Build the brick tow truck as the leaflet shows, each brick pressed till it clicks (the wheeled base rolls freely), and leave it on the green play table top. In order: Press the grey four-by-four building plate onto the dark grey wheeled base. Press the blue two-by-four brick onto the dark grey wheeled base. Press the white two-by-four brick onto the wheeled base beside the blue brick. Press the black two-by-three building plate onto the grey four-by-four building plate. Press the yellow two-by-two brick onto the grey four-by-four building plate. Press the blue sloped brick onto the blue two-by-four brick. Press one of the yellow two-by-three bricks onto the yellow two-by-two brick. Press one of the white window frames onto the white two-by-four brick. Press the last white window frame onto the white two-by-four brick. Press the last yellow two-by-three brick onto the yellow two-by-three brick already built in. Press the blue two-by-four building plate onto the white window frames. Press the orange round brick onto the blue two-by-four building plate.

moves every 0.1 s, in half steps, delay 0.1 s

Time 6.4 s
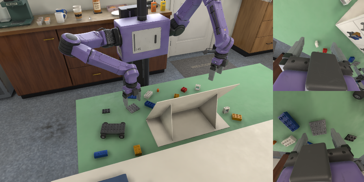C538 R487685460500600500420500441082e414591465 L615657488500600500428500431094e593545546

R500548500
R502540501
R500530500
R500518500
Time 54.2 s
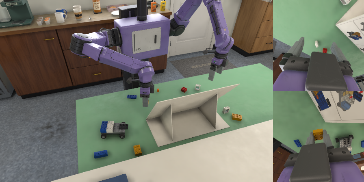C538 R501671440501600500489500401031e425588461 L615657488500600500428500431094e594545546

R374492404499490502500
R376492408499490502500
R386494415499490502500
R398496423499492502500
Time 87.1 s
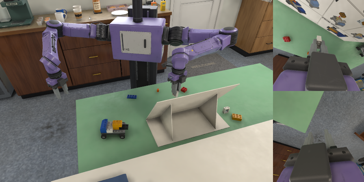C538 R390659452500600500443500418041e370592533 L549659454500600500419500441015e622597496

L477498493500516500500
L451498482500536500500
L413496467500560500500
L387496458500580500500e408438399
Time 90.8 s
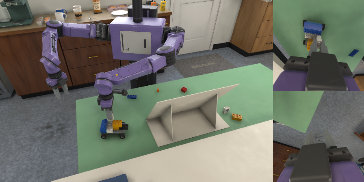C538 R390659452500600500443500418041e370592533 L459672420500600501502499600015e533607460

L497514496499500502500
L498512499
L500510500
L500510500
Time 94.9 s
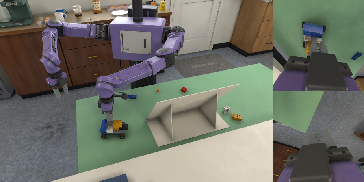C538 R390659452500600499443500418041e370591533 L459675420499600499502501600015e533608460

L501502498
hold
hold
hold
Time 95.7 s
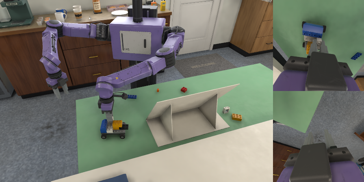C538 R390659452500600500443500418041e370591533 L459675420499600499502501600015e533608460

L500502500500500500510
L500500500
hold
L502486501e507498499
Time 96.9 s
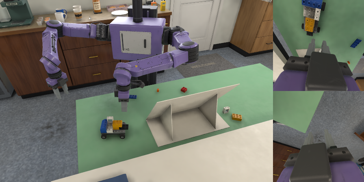C538 R390659452500600500443500418041e370592533 L489662428494600496497504600025e567599457

L659496549502494505500e669502552
L659496549502494505500e661506568
L660496548502494505500e654510585
L658498547502494505504e646516601
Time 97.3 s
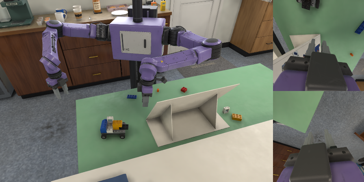C538 R390659452500600500443500418041e370592533 L516661436490599496494504600025e596600467

L658498547502494505500e639520620
L658498547501494507500
L658496547501494507500
L658496547502494505500
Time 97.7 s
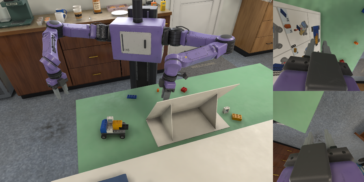C538 R390659452501600500443500418041e370592533 L539660442486599495490504599029e618604489

L658496547502494505500e573534665
L658498547502492505500e556534668
L658498547501492507500e533534665
L659498545502492505505e519530658
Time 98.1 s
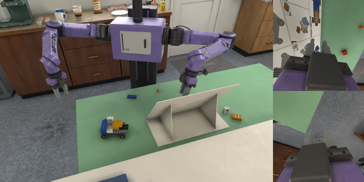C538 R390659452500600500443500418041e370592533 L569660450481598494486503599029e629610517

L659496545500494504500e503528645
L661498546502494505503e491530628
L661496546501494507500e483526608
L661498541501494507500
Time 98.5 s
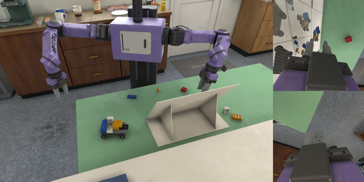C538 R390659452500600500443500418041e370592533 L592659456478597493482503598032e629615540

L662502535501494507500
L654512511502492505500
L638528476502490505500
L608548443503490504500
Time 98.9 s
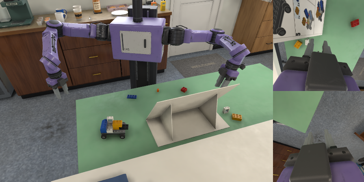C538 R390659452500600500443500418041e370592533 L618660459474596493478501598032e627617546

L567568422502492501505
L531578426503494499500
L508582450
L499572475499498497497
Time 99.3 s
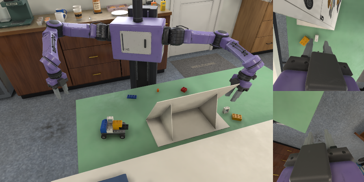C538 R390659452500600500443500418041e370592533 L626674447472596494474499597037e629616534

L496556491
L497536496
L498520499
hold
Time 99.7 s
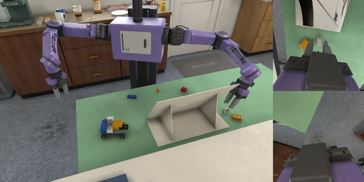C538 R390659452500600500443500418041e370592533 L625680446473596493474500597034e629617532

hold
hold
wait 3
L502512505
L502524510500498500500
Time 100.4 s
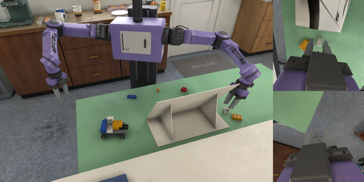C538 R390659452500600500443500418041e370592533 L625680446473596493474500597034e629617533

L502534510
L499534506e498512504
L501530503
L500524500
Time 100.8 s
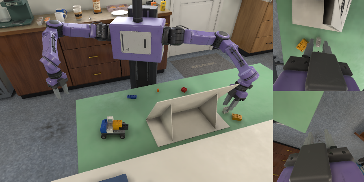C538 R390659452500600500443500418041e370592533 L625686447473596493473500596034e629618533

L500514500
hold
hold
L500500500500500500472
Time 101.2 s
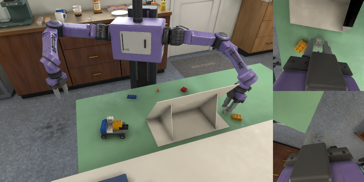C538 R390659452500600500443500418041e370592533 L625688447473596493473500596034e629619533

hold
hold
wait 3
L502474501
L502442501
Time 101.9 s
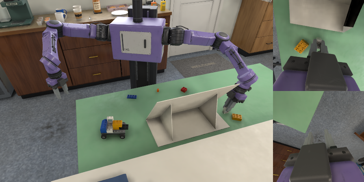C538 R390659452500600500443500418041e370592533 L625687447473596493473500596015e629619533

L504400502
L504374509
L502372537500504500500
L491388567500506500500
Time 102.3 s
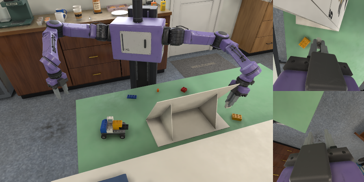C538 R390659452500600500443500418041e370592533 L626669449474596492473501596015e629617537

L451422578500508500500
L408454570500510500500
L369478537502510501500
L350490504502510501500e502496492
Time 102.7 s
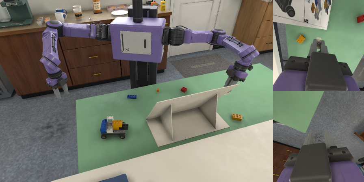C538 R390659452500600500443500418041e370592533 L617659460474596492477502597015e627617548

L342496480504508502500e512492459
L342498467501508503500
L343498460501508503500
L341498460499508502500
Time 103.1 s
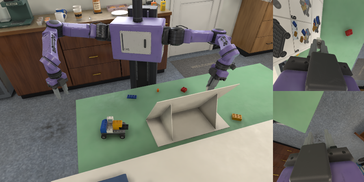C538 R390659452500600500443500418041e370591533 L588658456474596495483501598015e629615538

L340498457499506502500
L340498457499506502500
L340498457499506502500
L342498458499508502500
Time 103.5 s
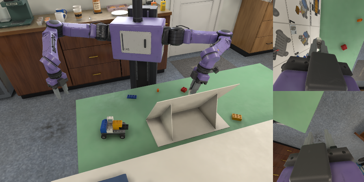C538 R390659452500600500443500418041e370591533 L561657449474596496486501599015e629609516

L342498458
L342498458499506502500
L341498455499506502500
L342498453499508502500e406470363
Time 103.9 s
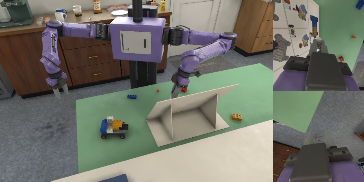C538 R390659452500600500443500418041e370591533 L535657442474596497490500600015e619603490

L343498452e389480370
L345498448499506502500
L346498442499506502500
L347500438499506502500
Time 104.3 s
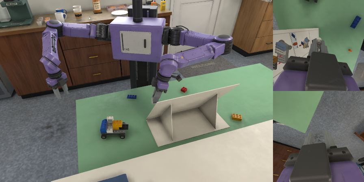C538 R390659452500600500443500418041e370591533 L509657433474596499494500600015e599599470

L350498433499506502500
L352498429e352504438
L357498427498506504500
L364498428
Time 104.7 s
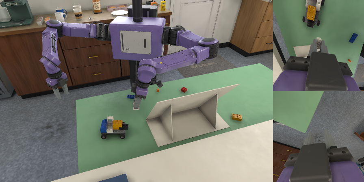C538 R390659452500600500443500418041e370592533 L485656421474596500498499600015e574599458

L374498434498504504500
L387502440497504501500
L406514450
L426528460497502501500e399530509
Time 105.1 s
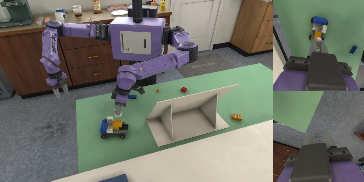C538 R390659452500600500443500418041e370592533 L467656412473596501501499600015e550601456

L454542472e433534508
L476548486e462534503
L492540494
L499530497
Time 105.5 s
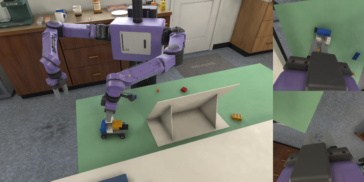C538 R390659452500600500443500418041e370592533 L459664408473596501501499600015e542606457

hold
L498508499
hold
hold
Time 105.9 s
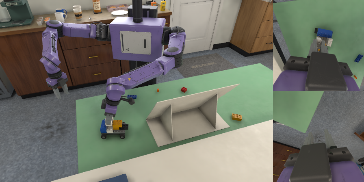C538 R390659452500600500443500418041e370592533 L459666408473596501501500600015e541607457

hold
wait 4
L502510501
L502520501
L503530499498500499500
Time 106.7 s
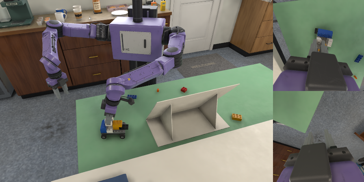C538 R390659452500600500443500418041e370592533 L459667408473596501501500600015e541607457

L501532498
L499528502
L498520504
L498514504
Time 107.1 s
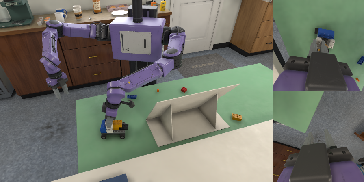C538 R390659452500600500443500418041e370592533 L459672408473596500501500600015e541609457

L499512502
L499510502
L500510500
L500512500
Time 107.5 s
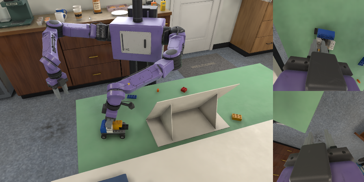C538 R390659452500600500443500418041e370592533 L459674408473596500501501600015e541610457

L500514500
L501518498502500501500
L501522498503500499500
hold
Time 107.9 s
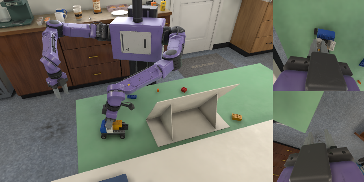C538 R390659452500600500443500418041e370592533 L459675408472596500501500600015e540611458

hold
L503510499
L502504501
L502502501498500499500
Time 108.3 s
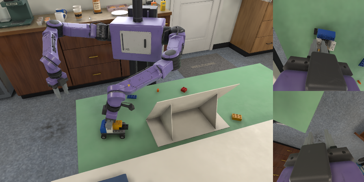C538 R390659452500600500443500418041e370592533 L459675408473596500501500600015e540611458

hold
hold
hold
hold
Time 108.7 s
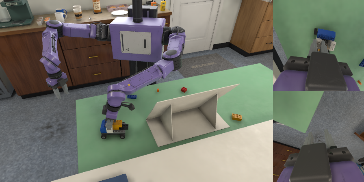C538 R390659452500600500443500418041e370592533 L459675408473596500501501600015e541610457

hold
hold
L500502500501500498515
L500502500501500498510
hold
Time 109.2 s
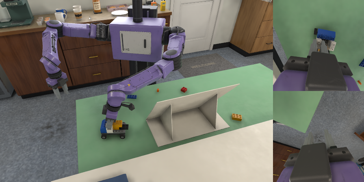C538 R390659452500600500443500418041e370592533 L459675408473596500501500600028e540611458

L500500500500500500500
L500484500
L502458501e510488498
L521436511
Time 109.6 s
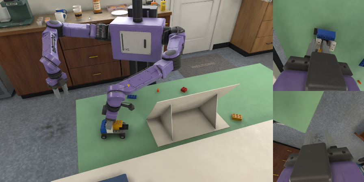C538 R390659452500600500443500418041e370592533 L459674408473596500501500600025e541610457

L555426528499502497500
L592438549500504496500
L621460566500506496500
L639482575501506494500e656470512
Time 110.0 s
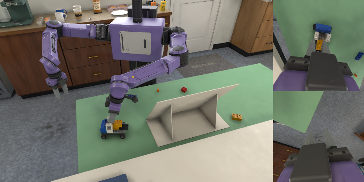C538 R390659452500600500443500418041e370592533 L471663414475597499503502600025e558602456

L646494579501506494500e655484525
L647498577502506492500e651492539
L650498576502506492500e640492551
L652498573500508491500e638498564
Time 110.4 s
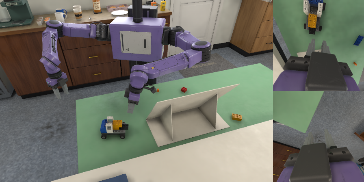C538 R390659452500600500443500418041e370591533 L496662427478597499506502600025e584600461

L652498568500508491500
L654496563502508492504
L656498559502506492500
L656498555502506492500e608522609
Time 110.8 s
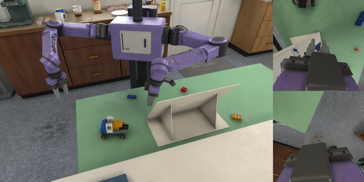C538 R390659452500600500443500418041e370591532 L518661436481598499510503600029e607600475

L657498553501506489500
L659498549501506489503
L660498548500508491500
L660498548502508492503
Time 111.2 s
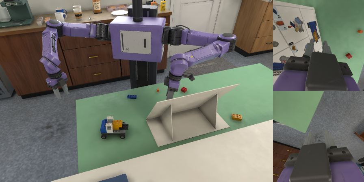C538 R390659452500600500443500418041e370591533 L548660445486599499513503599032e623605497

L660498548502508492500
L661496546503506490500
L659498545503506490500
L659498545500506491505
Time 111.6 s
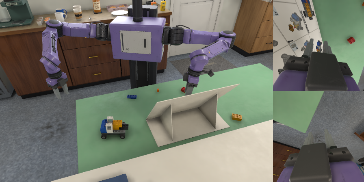C538 R390659452500600500443500418041e370591533 L572660452489599499517502599035e629611521

L661498546500506491500
L661496546500506491503
L661496546502506492500
L662500540502508492503
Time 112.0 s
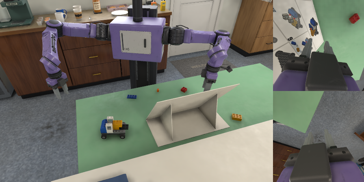C538 R390659452500600500443500418041e370591533 L602659460494600499521502598043e628616540

L663502529503508490500e487528547
L656510498502508492503e496522507
L638520458502508492500
L606532415501508494500
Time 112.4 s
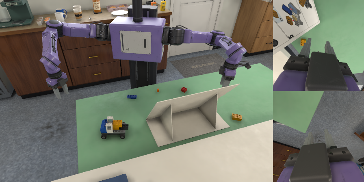C538 R390659452500600500443500418041e370592533 L625660462497600500525501597049e627620543

L564538378500508496500
L531550372
L509568390497506496500
L501580424497504496504
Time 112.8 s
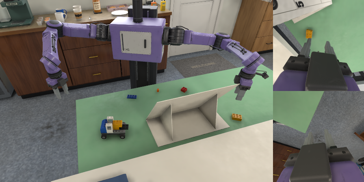C538 R390659452500600500443500418041e370592533 L635669441498600501529499596049e629616524

L497584458
L497572483496500498497
L498554495498500499500
L498534499
